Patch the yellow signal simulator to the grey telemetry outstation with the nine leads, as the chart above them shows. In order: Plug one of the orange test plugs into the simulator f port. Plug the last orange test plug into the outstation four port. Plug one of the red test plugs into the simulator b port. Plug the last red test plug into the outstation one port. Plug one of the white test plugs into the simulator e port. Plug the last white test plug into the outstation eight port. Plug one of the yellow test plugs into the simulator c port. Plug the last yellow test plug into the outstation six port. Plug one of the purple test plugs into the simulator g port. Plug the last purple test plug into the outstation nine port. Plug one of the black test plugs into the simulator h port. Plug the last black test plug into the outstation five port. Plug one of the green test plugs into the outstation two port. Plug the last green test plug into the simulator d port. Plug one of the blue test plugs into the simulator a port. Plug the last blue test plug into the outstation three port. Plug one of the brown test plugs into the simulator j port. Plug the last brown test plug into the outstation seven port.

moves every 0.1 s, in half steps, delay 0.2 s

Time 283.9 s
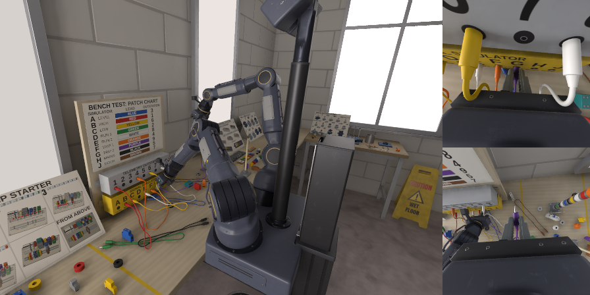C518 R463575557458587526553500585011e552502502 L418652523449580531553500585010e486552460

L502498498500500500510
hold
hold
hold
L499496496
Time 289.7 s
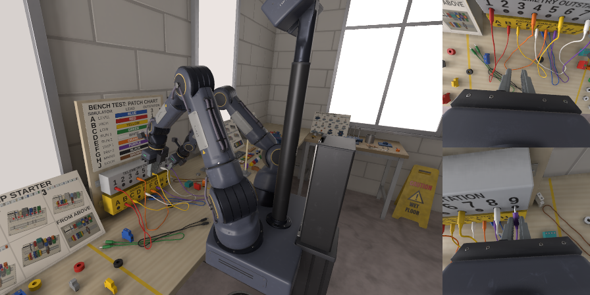C518 R431628538445576534553500585011e503522491 L427605470478596514553500585020e479505410

hold
hold
R485494508
hold
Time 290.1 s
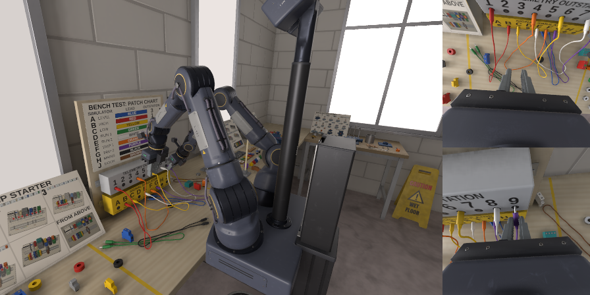C518 R431628538446577534553500585011e503522492 L427605470478596514553500585020e479505410

hold
R479492513
R474492516
R468490518
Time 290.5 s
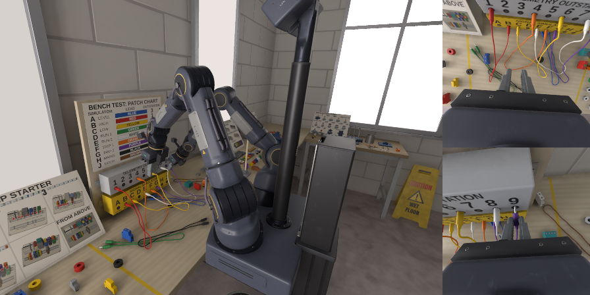C518 R430629538446577534553500585011e503522492 L427605470478596514553500585020e479505410

R468488518
hold
hold
R498494500
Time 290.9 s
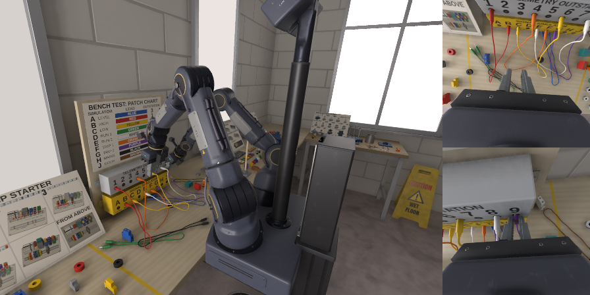C518 R427628540446577534553500585011e502524494 L427605470478596514553500585020e479505410

R507494495
R511494492
R509496495
hold
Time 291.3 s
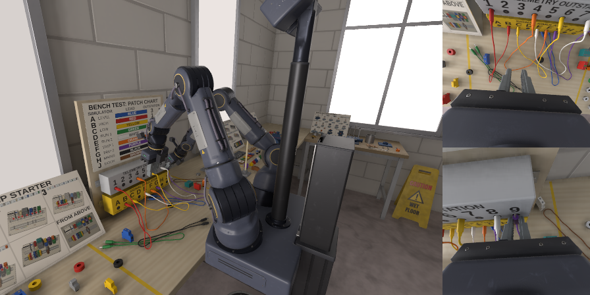C518 R428628540444576534553500585011e503523492 L426605470478596514553500585020e479505410

hold
R502498500500500500510
R502498498500500500506
hold
hold
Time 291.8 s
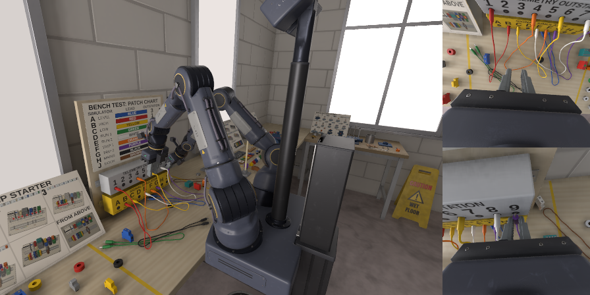C518 R428628540445576534553500585011e503522492 L426605470478596514553500585020e479505410

hold
R506494497
R509490495
hold
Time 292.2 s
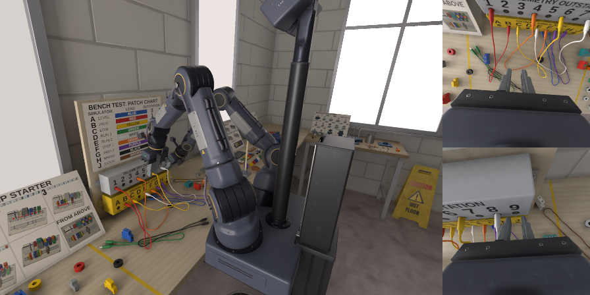C518 R429627539445576534553500585017e503522492 L426605470478596514553500585020e479505410

R504496497
hold
hold
hold
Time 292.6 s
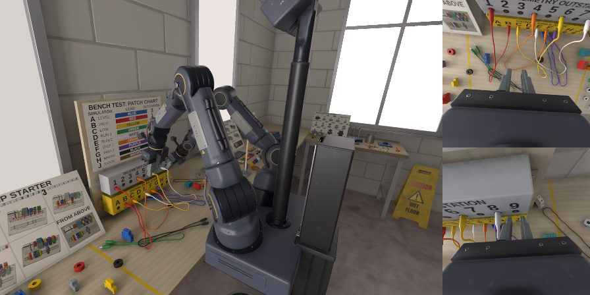C518 R429626539445576534553500585017e504521492 L426605470478596514553500585020e479505410

hold
R502498500502500500483
hold
R502498498500500500500
